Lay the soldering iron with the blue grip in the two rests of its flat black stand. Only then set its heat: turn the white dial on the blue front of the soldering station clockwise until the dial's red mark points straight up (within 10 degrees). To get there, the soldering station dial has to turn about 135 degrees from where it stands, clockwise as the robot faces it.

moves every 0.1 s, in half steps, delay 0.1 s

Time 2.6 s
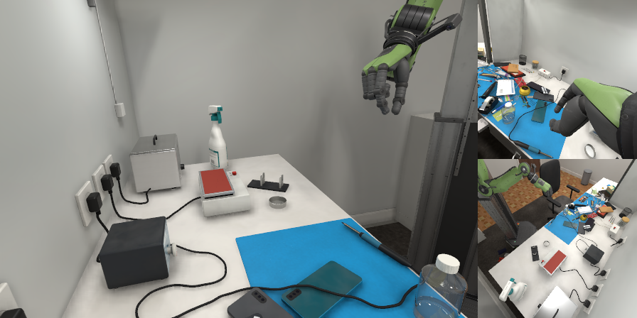C520 R575523383502595468408489461008t516530623i516562624m507543573r490540564e626506475

R492474457495506493500
R497488482497502496500
hold
hold
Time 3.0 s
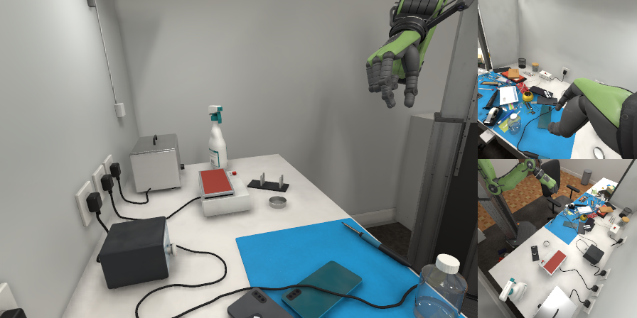C520 R574519375505594465407492465017t515524624i515569625m506544574r490540566e624507462

hold
hold
hold
R500506500
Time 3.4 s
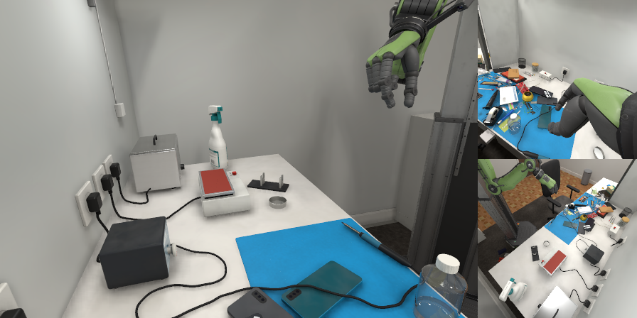C520 R574519375505594465407492465017t515524624i515569625m506544574r490540566e624507462

R500514500e500512500
R500522500e498524498
R500530500e498534498
R500536500e500538500
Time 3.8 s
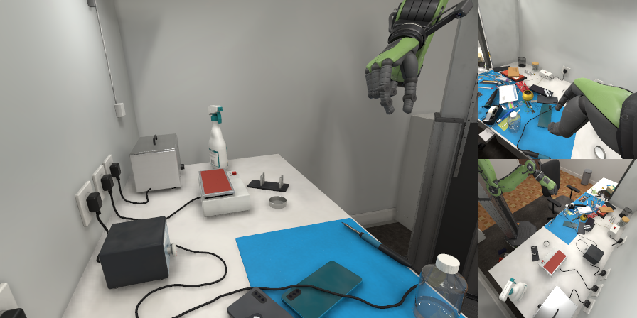C520 R574522375505594465407492465017t515524624i515569625m506544574r490540566e624510462

R500546500e500542502
R500554500e503544504
R500552500e502544502
R500544500e500544500
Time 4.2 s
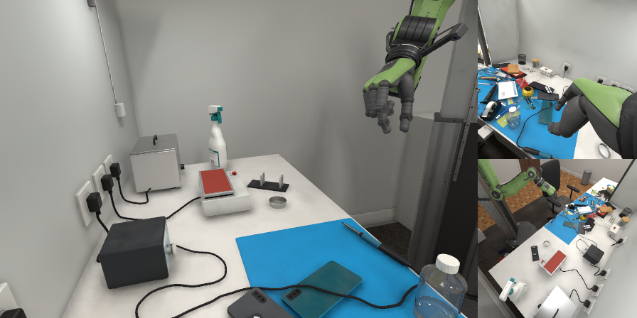C520 R574532375505594465407492465017t515524624i515569625m506544574r490540566e624518462

R500540500e500544498
R500540500e500544498
R500542500e500544500
R500544500e500544500
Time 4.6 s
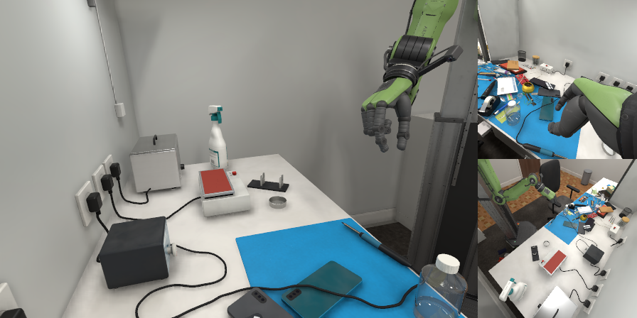C520 R574541375505594465407492465017t515524624i515569625m506544574r490540566e624527462

R500546500e500544500
R502544500e500544500
R502540500e500544498
R500542500e500544498
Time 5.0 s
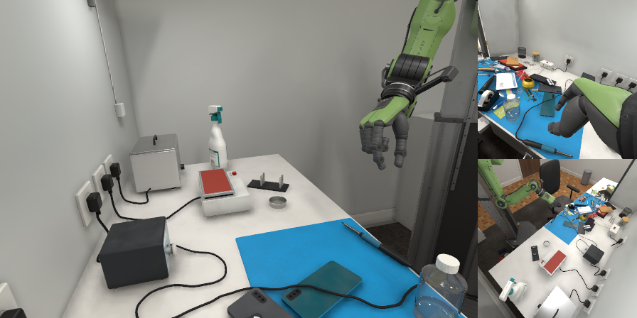C520 R574551375505594465407492465017t515524624i515569625m506544574r490540566e624536463

R500546498e500544500
R500544500e500544500
R500544500e500544500
R500542500e500544500
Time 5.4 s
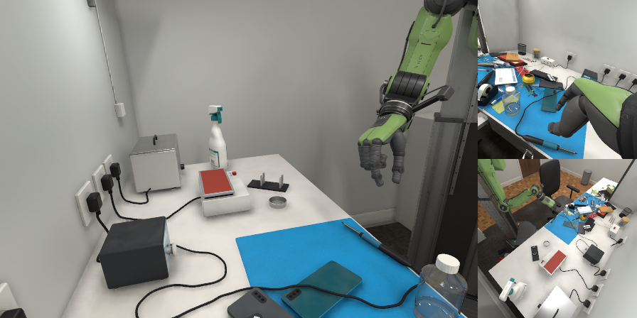C520 R574560375505594465407492465017t515524624i515569625m506544574r490540566e625546462

R500544500e500544500
R500542500e500544500
R500544500e500544500
R500542500e500544500
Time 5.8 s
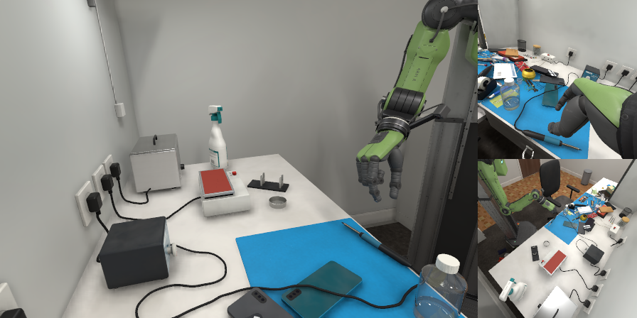C520 R574569375505594465407492465017t515524624i515569625m506544574r490540566e624555462

R502544500e500544500
R502544500e500544500
R500542500e500544500
R500542500e500542498
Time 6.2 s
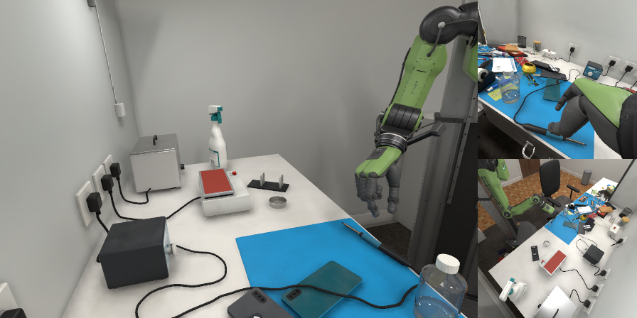C520 R574578375505594465407492465017t515524624i515569625m506544574r490540566e625564462

R500542500e500542500
R500542500e500542500
R500536500e498542498
R500528500e495540495
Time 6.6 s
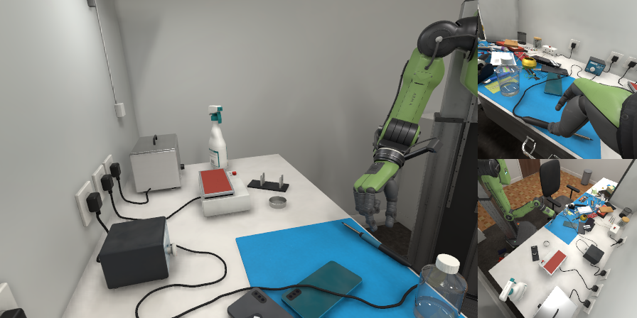C520 R574587375505594465407492465017t515524624i515569625m506544574r490540566e625573462

R500518500e497528496
R500510500e500514498
hold
R500502500
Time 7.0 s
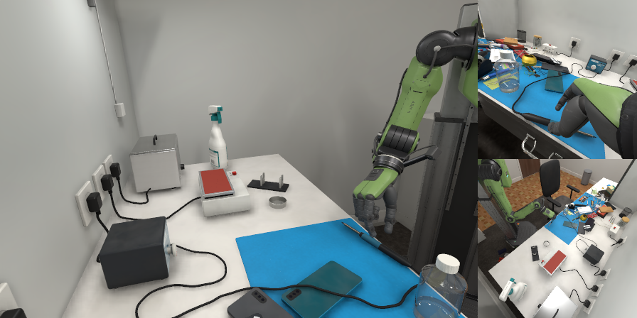C520 R574590375505594465407492465017t515524624i515569625m506544574r490540566e624579462

hold
hold
R502516498
R501528494500498498500
R501536494
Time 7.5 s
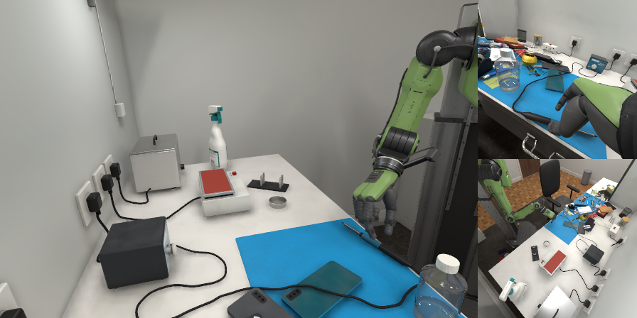C520 R574592375506594465407492465017t515524624i515569625m506544574r490540566e624579462

R501532494500498498500
R501526496
R501518496500500498500
R500510498
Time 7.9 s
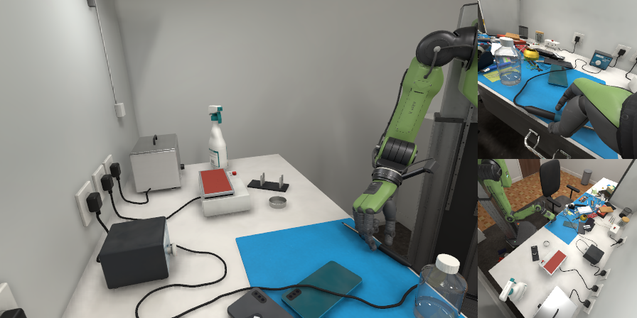C520 R574598374507594465407493464017t515524624i515569625m506544574r490540566e626579462

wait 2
R500502500t500505500i500496500
Rt500506500
Ri500495500
Rt500501500i500494500
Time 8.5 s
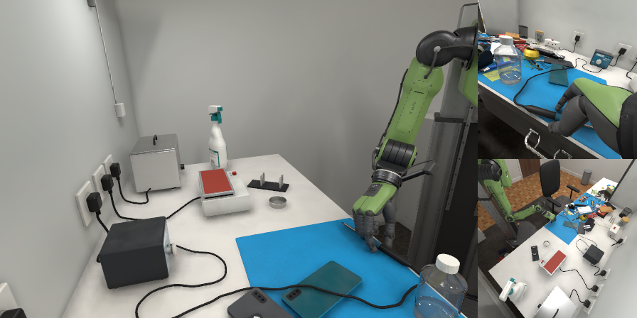C520 R574599374507593465407494464014t515526625i515567626m506543574r490540566e627579462

Ri500494500
Ri501493500
Ri501493499
Rt500501499i501492499
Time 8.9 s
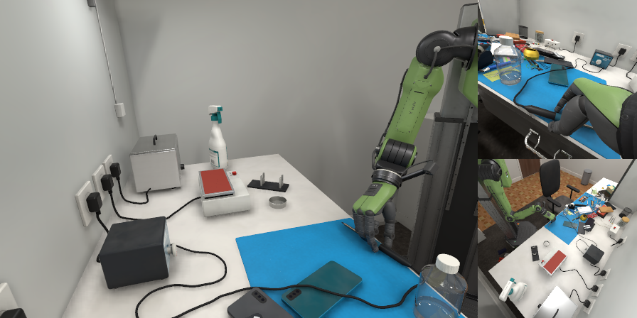C520 R574598374507593465407494464012t515526625i515563626m506543574r490540566e627579462

hold
Rt500512497i501491497m500500499r500500499
Rt501519495i502485494m500500497r500500497
Rt500512497i501493497
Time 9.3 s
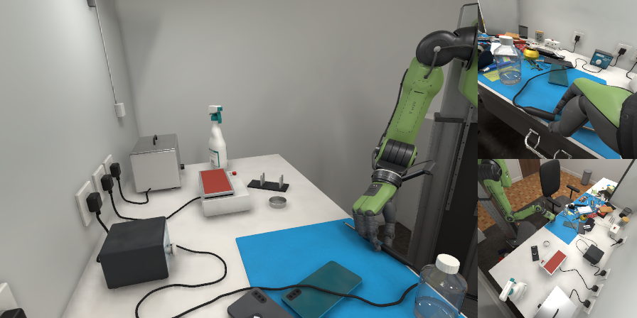C520 R574599374507593465407494464008t516526624i516555625m506543574r490540566e627579462

Rt500510498i501496498m500500497r500500497
Rt500511498i501494498r500501498
Rt500512497i501493497m500500498
Rt500513497i501491497
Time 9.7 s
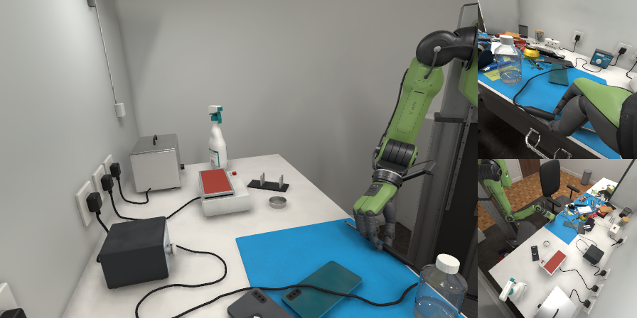C520 R575599374507593465407494464006t516528624i516555624m506544571r490541562e627579462

Rt501514496i502490496
R496498501
R494478503497500505500t501516495i502488495m500500499r500500499
R491454508494500509500t501517495i502486494
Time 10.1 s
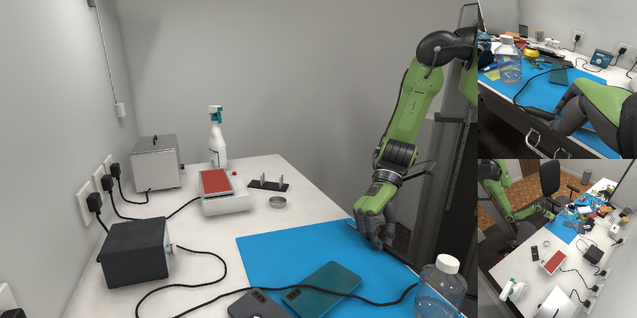C520 R575599374508594465407494464005t516529624i517554625m506544569r490541562e627579462

R488438514487496519500t502518495i503485493m500500498r500500498
R484436521481492528500i503483493m500500497r500501498
R481446526476486535500t502520494r500501498
R477456529475480537500t502520494i503481492
